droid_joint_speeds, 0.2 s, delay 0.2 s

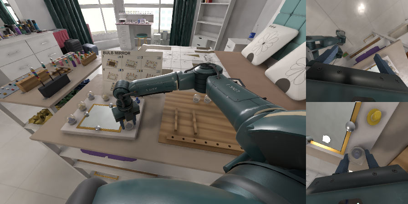R joints 82 27 -97 92 -98 78 62, 472 -83 862, 2 3 -100, 7 -100 -3, 47. L joints 132 80 -108 128 111 -104 144, 310 322 1086, 1 0 -100, 100 7 1, 110. Torso joints 393. Base. Head -26 42. Camera 103 -37 1327, 67 -33 -67, -44 -90 0

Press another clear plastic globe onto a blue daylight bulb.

[-0.02, 0.00, -0.01, 0.00, -0.02, -0.02, 0.01, 0.69, 0.00, 0.00, 0.00, -0.01, 0.00, 0.00, 0.00, 0.00, -0.002, 0.000, 0.000, 0.00, 0.00, 0.00]
